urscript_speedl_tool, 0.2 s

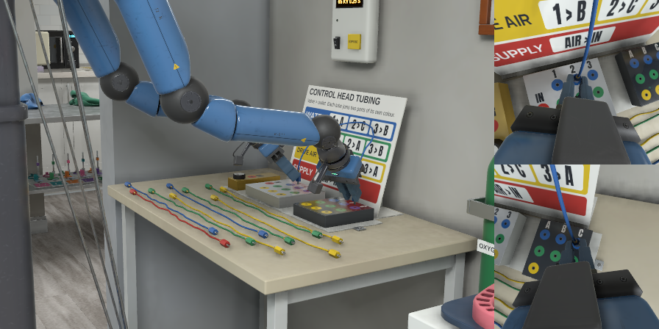R 253 393 1626, 39 75 54, 82 0 -58, 14. L 127 394 1850, 66 75 5, 8 0 -100, 14. Base. Camera 466, 0 20 98, 100 -1 0

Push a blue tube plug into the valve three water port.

speedl(in_tool([-0.009, -0.005, 0.020, 0.03, -0.02, 0.03]), a=5) # right
rq_move(254) # right
speedl(in_tool([-0.015, 0.000, 0.025, 0.00, 0.00, 0.00]), a=5) # left
rq_move(255) # left
set_base([0.000, 0.000, 0.00])
